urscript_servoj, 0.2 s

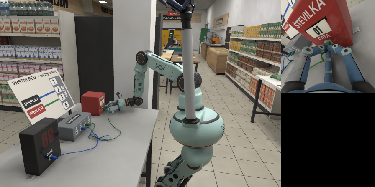R joints 16 59 107 -56 -76 161, 579 33 43, 75 62 -21, 13 -45 -88, 4, tips 0 -11 147, 5 3 145, -11 8 146. Torso joints 274. Base. Camera -286 1218 599, 42 -86 -29, -90 -44 2
servoj([0.2715, 1.0232, 1.8741, -0.9850, -1.3291, 2.8154])
rq_move(248)
set_thumb([0.000, -0.011, 0.147])
set_index([0.005, 0.003, 0.145])
set_middle([-0.011, 0.008, 0.146])
set_torso([0.274])
set_base([0.000, 0.000, 0.0000])

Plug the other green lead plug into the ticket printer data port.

servoj([0.2759, 0.9810, 1.8965, -1.0078, -1.2584, 2.8589])
rq_move(250)
set_thumb([0.000, -0.016, 0.146])
set_index([0.011, 0.006, 0.145])
set_middle([-0.012, 0.007, 0.144])
set_base([0.000, 0.000, 0.0001])
